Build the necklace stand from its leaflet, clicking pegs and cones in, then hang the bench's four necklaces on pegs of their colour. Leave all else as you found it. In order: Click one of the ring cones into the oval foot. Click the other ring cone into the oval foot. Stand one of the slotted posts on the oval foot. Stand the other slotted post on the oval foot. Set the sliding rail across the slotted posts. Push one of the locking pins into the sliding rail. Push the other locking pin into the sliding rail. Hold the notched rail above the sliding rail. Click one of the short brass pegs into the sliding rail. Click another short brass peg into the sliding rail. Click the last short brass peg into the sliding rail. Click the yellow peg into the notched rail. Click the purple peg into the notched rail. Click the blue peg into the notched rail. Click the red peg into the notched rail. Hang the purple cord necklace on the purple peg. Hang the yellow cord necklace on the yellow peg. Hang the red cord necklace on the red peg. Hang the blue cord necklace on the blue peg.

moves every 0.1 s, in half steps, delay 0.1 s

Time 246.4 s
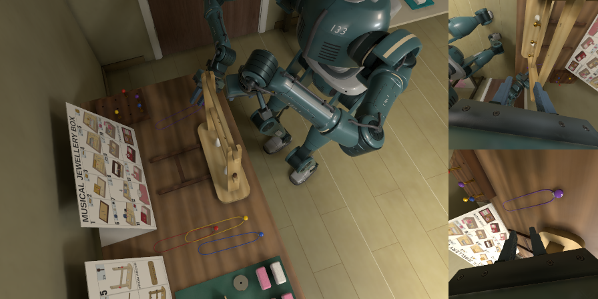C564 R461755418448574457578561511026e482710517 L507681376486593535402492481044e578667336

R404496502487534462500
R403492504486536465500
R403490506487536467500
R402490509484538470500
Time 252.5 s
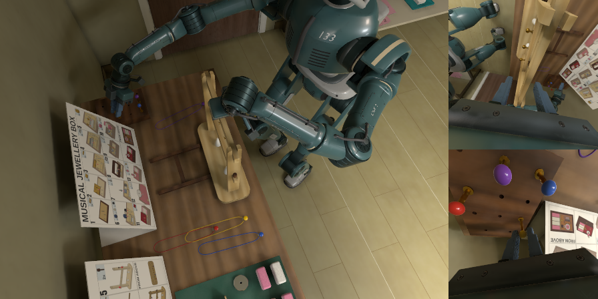C564 R389760409467587463575500434015e466706477 L498686366488591540404500471044e571671330

hold
hold
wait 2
R500484500 L499488477497496503500
R500464500499500503500 L497478454494494507500
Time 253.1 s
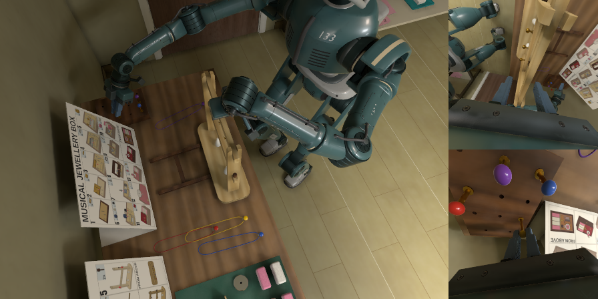C564 R389760409467587463575500434012e466706477 L498686366487591540404500471044e571671330

R510446498497498510500 L495478448494492507500
R522436496497494519500 L491486456497490503500
R534430493495490532500 L494494474500492500500
R547424488493488542500
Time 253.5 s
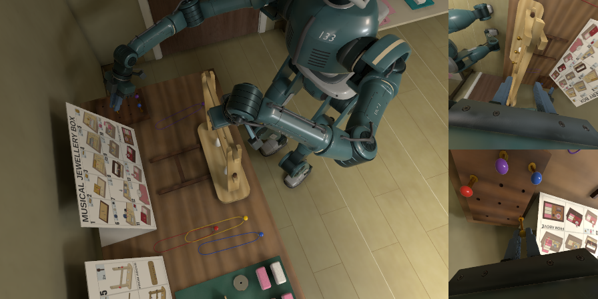C564 R392747409459582460576507436012e465705485 L497682356481591536407495465044e572668329

R556422484492486544500 L500500500
R561420485493486542500e506490560 L500500500
R561424485494488539500
R558428488494488535500
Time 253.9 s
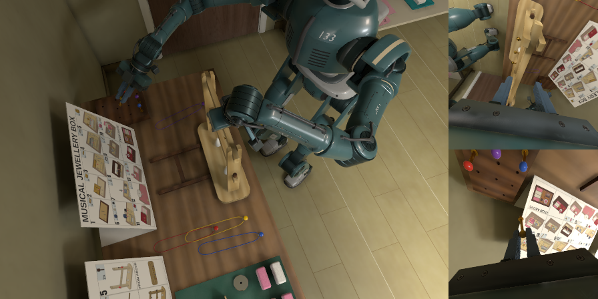C564 R406728405438560450576531443012e466704503 L497682355482591536407496464044e572668329

R546444491494490528500
R534458493495494521500
R519478494
R506492498
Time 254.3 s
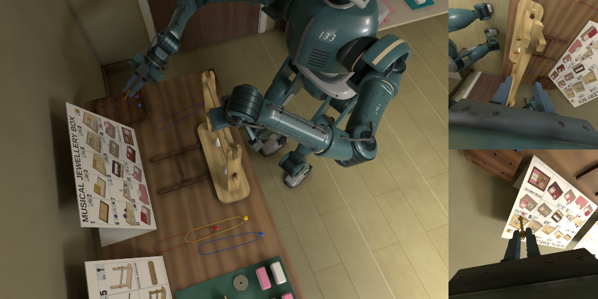C564 R414719404432548445573541445012e467704507 L497682355482591536407496464044e572668329

hold
hold
B499500499
B493503490
B481509473
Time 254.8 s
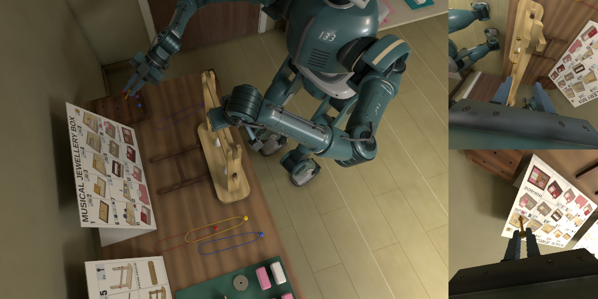C564 R414719406431549446573541445012e469704509 L496682356482591537406496465044e572668330

R503496503499500503500 B469515457
B463517449
R503498501 B465516451
B474512464
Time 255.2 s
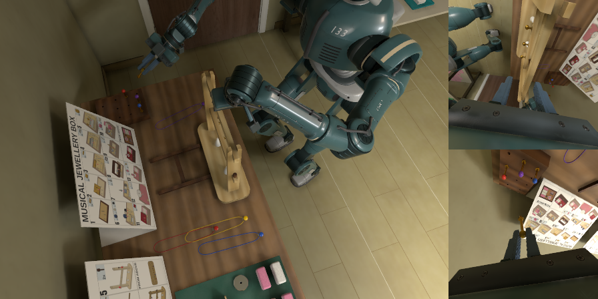C564 R426718434424547456564541435012e494704528 L501682373487591539402495479044e571668336

B488505483
hold
hold
hold
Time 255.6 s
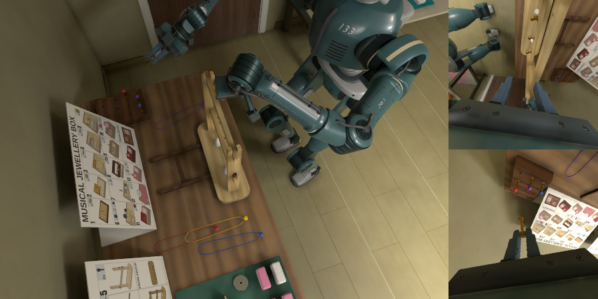C564 R428719439423548458562541433012e500704531 L501682376488591539402496481044e571668337

hold
hold
hold
R518482491501496508500 L494510479501494497500
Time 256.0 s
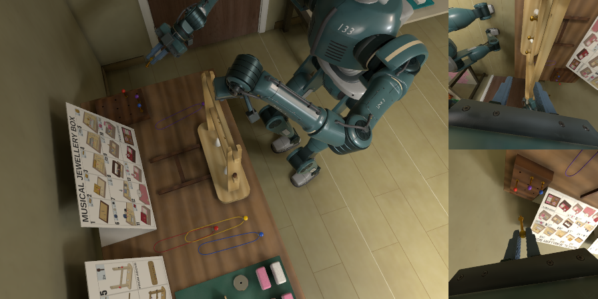C564 R428718439423548458562541433012e499704531 L501682376488591539402495481044e571668337

R540460482502492516500 L490518459504488494500
R558442473505488524500 L490520452504486494500
R568432466507484528500 L490518459503488497500
R574428464505484530500 L493512477501492497500
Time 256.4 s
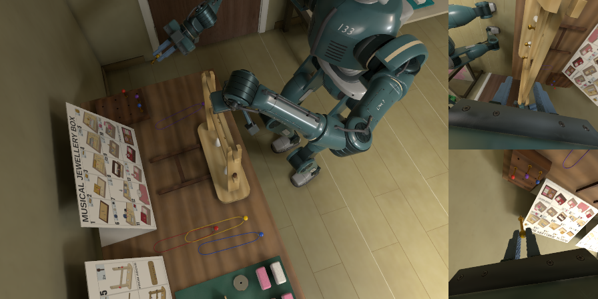C564 R438709435420538454560551438012e500703532 L499685368488591540404499473044e572669337

R575426462502486532500 L497504493
R574428460500488532500
R576428457501488534500 L500498500
R577430455498488533500e484500465
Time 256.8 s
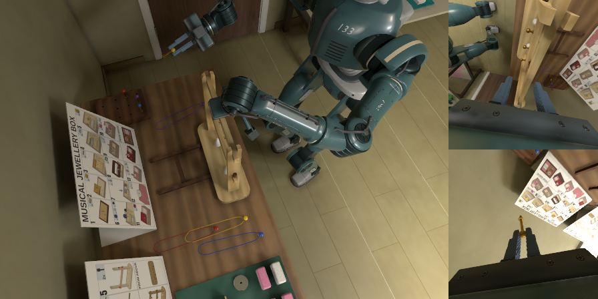C564 R454693426418519446552566445012e498703530 L498686366488591540404500471044e572670336

R580434451495488530500e482500455
R583444448494488528500e482508445
R584454445493488526500e485514435
R587464442492488523500e488518427
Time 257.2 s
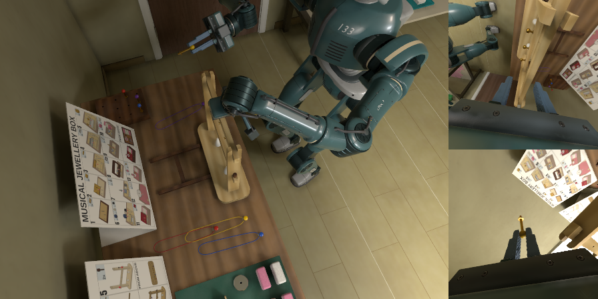C564 R472679416421499438541574447012e495703520 L498686366488591540404500471044e572670336

R590474439491488521500e492520419
R589488437492488518500e497522415
R588500435493488516500e504524412
R588514435496490512500e512528411
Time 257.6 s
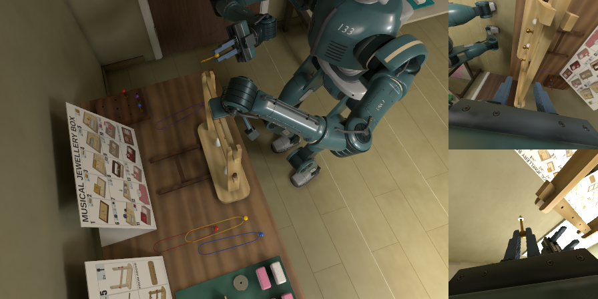C564 R492675402429483432534576445012e493708502 L498686366488591540404500471044e572670336

R585528436498492512500e520530415
R577540439500496511500e526532419
R568552443503502512500e533534425
R548568453503510514500e537536440
